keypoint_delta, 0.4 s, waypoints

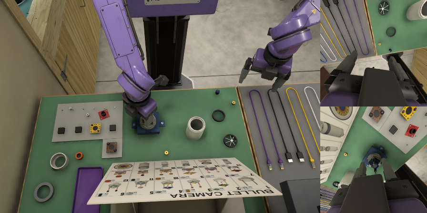R -61 690 324, 0 100 -1, -76 0 65, 49. L 314 622 413, 0 100 0, -94 0 33, 94. Base. Camera 796, 0 89 46, 100 0 0

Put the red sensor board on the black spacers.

R447490518519500522484501479 L500500500 B500500500
